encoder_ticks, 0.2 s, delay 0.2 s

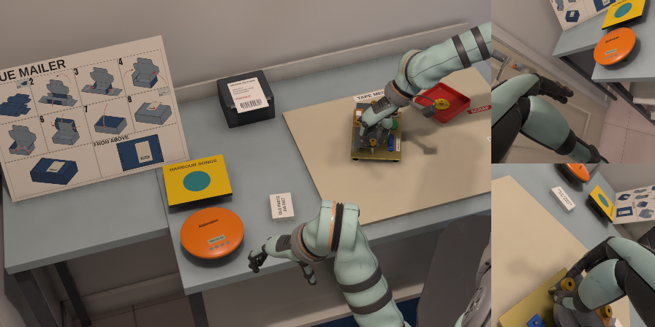R joints 2 81 -29 110 85 -35 0, 370 -385 66, -1 -1 -100, 85 52 -1, 10, tips 13 23 105, 13 55 105, 6 38 53. L joints 19 -5 -19 131 43 -146 74, 392 102 194, 0 0 -100, -100 0 0, 81, tips 13 10 103, 18 -89 104, 3 -89 105. Torso joints 330. Base. Camera 84 775 1222, 33 -62 -71, -92 -39 -8
2075,2974,1718,3297,3011,1653,2053,10,13,23,105,13,55,105,6,38,53,2260,1989,1830,3538,2539,387,2887,81,13,10,103,18,-89,104,3,-89,105,330,0,0,2048

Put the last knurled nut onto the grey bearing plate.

2207,2891,1708,3097,3525,1265,1385,11,13,23,105,13,56,105,6,37,59,2260,1989,1830,3537,2540,387,2887,81,13,10,103,18,-89,104,3,-89,105,330,0,0,2048
